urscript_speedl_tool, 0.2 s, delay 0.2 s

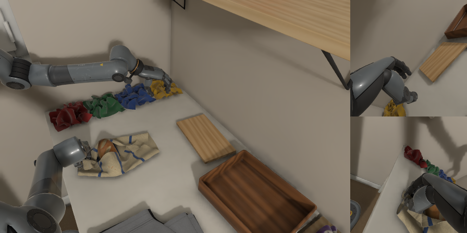R -335 725 579, 0 100 4, -28 -4 96, 0, tips 18 43 120, 25 58 123, 6 61 123, -14 59 121. L -50 564 841, 18 97 15, -95 21 -24, 49, tips 17 -14 123, 27 -79 124, 6 -80 124, -16 -80 121. Camera 740, 2 64 77, 100 -3 0

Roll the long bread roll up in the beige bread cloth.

speedl(in_tool([-0.007, 0.002, -0.036, 0.00, 0.00, 0.00]), a=5) # right
rq_move(255) # right
set_thumb([0.000, 0.015, -0.005]) # right
set_index([0.000, -0.014, -0.004]) # right
set_middle([0.000, 0.000, 0.000]) # right
set_ring([0.000, 0.000, 0.000]) # right
speedl(in_tool([0.000, 0.000, 0.000, 0.00, 0.00, 0.00]), a=5) # left
rq_move(124) # left
set_thumb([0.000, 0.000, 0.000]) # left
set_index([0.000, 0.000, 0.000]) # left
set_middle([0.000, 0.000, 0.000]) # left
set_ring([0.000, 0.000, 0.000]) # left
